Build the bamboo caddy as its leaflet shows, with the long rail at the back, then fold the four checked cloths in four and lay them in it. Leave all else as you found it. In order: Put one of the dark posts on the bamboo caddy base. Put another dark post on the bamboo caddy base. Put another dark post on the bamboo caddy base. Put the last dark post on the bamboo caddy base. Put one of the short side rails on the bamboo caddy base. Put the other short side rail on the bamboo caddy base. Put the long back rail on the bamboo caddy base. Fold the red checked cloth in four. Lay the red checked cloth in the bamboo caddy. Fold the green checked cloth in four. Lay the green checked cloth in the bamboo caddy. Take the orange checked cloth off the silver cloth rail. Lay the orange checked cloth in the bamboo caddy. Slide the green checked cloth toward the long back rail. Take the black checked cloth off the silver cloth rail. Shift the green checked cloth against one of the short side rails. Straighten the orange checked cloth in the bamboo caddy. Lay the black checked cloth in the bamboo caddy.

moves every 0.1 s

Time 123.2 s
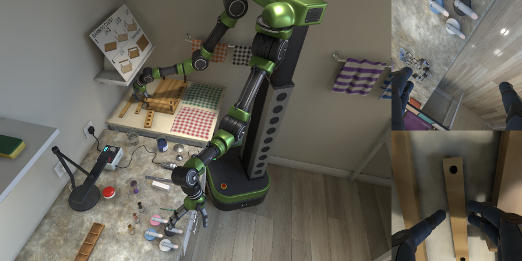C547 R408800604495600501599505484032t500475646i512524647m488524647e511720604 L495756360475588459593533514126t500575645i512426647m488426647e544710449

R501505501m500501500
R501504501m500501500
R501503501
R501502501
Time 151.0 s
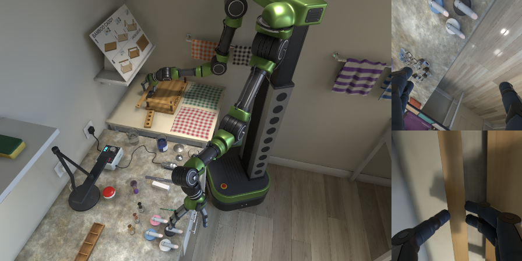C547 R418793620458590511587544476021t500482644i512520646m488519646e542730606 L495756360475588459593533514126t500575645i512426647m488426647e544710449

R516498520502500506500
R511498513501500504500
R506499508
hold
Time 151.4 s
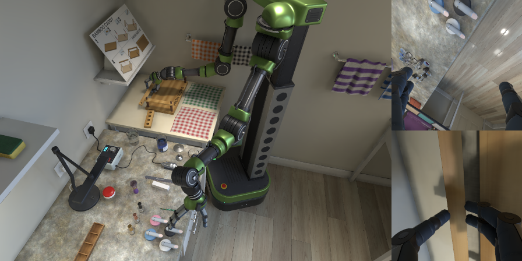C547 R422792626452587513584550477021t500482644i512520646m488519646e548731606 L495756360475588459593533514126t500575645i512426647m488426647e544709449

hold
hold
R501499501 L501498501
R501495501e499496500 L501494501e499495500
R501488501e499488500 L501487501e499488500
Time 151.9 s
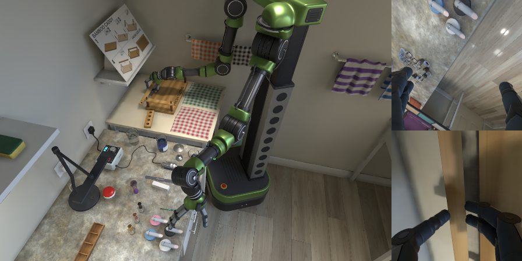C547 R423792627452587513584550477021t500482644i512520646m488519646e548731606 L495756360475588459593533514126t500575645i512426647m488426647e544709449

R501478501t500513495m500486495e499480500 L501478501e499479499
R501470501e500474500 L501469501e499473499
R501466501e500472500 L501465501e499470499
R501465501e500471500 L501465501e499470499
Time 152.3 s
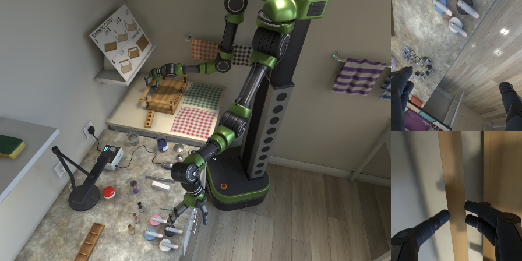C547 R423784627452587513584550477021t500482644i512519646m488519646e548724606 L495748360475588459593533514126t500575645i512426647m488426647e544703449

R501468501e499471500 L501468501e499470499
R501470501e499471500 L501470501e499470500
R501471501e499471500 L501471501e499470500
R501472501e498471500 L501471501e499470500
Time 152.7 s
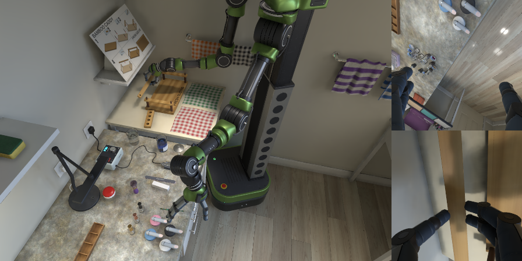C547 R423775626452587513584550477021t500482644i512519646m488519646e548715606 L495738360475588459593533514126t500575645i512426647m488426647e544694449

R501474501e498471500 L501474501e499471500
R501480501e497474500 L501480502e500474500
L501488502
hold
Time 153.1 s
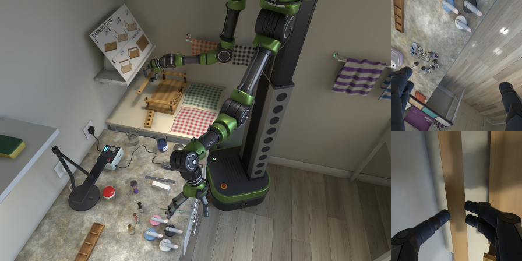C547 R423768627452587513584550477021t500482644i512519646m488519646e548707606 L495732360475588459593533514126t500575645i512426647m488426647e544686449

hold
hold
R502499501500500498500
R504500500499500496500
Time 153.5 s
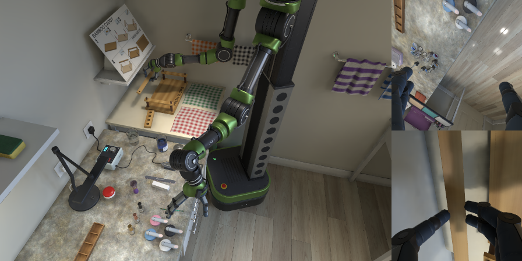C547 R423768627453587513584549477021t500482644i512519646m488519646e548707606 L495732360475588459593533514126t500575645i512426647m488426647e544685449

R506502500498500492500
R508503499497500489500
R509504499497499488500
R509504498496499487500
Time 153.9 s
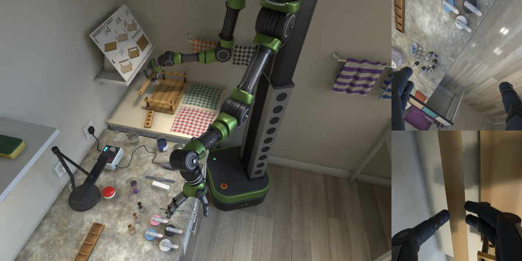C547 R425769626462592510589539476021t500482644i512519646m488519646e546706606 L495731360475588459593533514126t500575645i512426647m488426647e544685449

R510504498496499487500
R510504498496500486500
R510504499497500486500
R510504499497500486500
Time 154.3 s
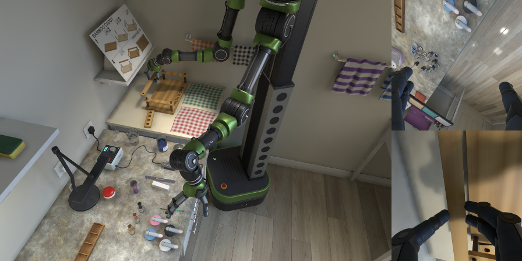C547 R428771625476597507594525475021t500482644i512519646m488519646e544706607 L495731360475588459593533514126t500575645i512426647m488426647e544685449

R509504499497500486500
R508504500496500487500
R507505500496500487500
R506504501497500489500
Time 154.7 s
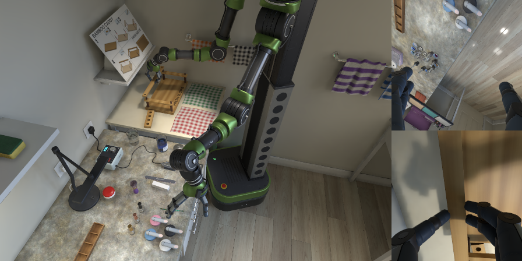C547 R431772625488599503596512475021t500482644i512519646m488519646e539705608 L495731360475588459593533514126t500575645i512426647m488426647e544685449

R505503500498500491500
R504502500498500493500
hold
R502500501499500497500
